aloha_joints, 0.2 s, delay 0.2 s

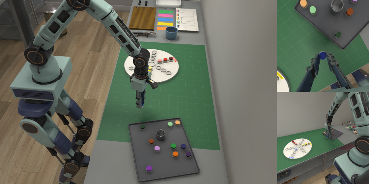R joints 0 35 -5 107 4 38 13, 506 -30 916, -1 0 -100, -34 -94 0, 24. Torso joints 402. Base. Camera 585 -940 1867, -7 72 -69, 99 10 0
[-0.007, 0.618, -0.087, 1.861, 0.076, 0.671, 0.225, 0.18, 0.402, 0.000, 0.000, 0.000]

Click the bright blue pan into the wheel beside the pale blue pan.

[-0.201, 0.601, -0.066, 1.890, 0.063, 0.656, 0.380, 0.11, 0.402, 0.000, 0.000, 0.000]
